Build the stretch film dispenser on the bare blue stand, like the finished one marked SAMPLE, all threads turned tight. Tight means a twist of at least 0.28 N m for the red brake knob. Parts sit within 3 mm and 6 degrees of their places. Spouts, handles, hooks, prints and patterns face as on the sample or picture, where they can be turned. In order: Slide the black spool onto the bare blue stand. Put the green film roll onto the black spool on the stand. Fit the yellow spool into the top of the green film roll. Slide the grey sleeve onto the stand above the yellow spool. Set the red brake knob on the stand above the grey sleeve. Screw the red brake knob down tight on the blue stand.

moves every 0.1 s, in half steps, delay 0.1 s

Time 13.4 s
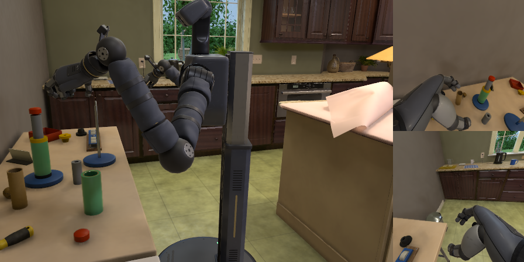C516 R413569723437577489483500598053t515513624i524581625m506581625r490540566l478539560e512583698 L408539478475571566596507528072t515497624i524409625m506409625r490460567l479461560e486574448

R428536483505498497500 L515560496494492497500
R414544481505496495500e457468527 L519574495493488495500
R408544478503496494500e448460532 L521582496491488492500
R406544478503496494500e440456530 L523586494491488492500
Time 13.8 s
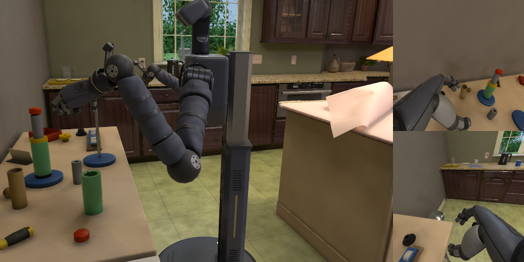C516 R398577720440579489480498598053t515513624i524581625m506581625r490540566l478539560e505579702 L411552477473574561594505535072t515497624i524409625m506409625r490460567l479461560e490584454

R405544475505496495500e430456526 L524586492491488492500
R405544475505496495500 L526586492491486492500
R406546480505496497500 L526586492491488492500
R408546482503498496500 L521586494491488492500
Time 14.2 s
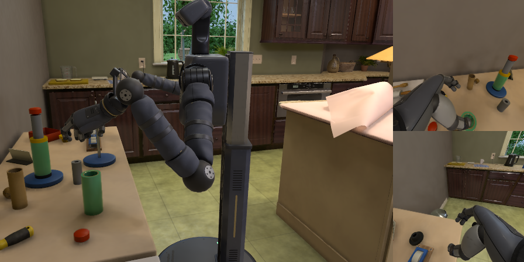C516 R378587715444582490477496597053t515513624i524581625m506581625r490540566l478539560e491570708 L417571475472579554590503544072t515497624i524409625m506409625r490460567l479461560e501595463

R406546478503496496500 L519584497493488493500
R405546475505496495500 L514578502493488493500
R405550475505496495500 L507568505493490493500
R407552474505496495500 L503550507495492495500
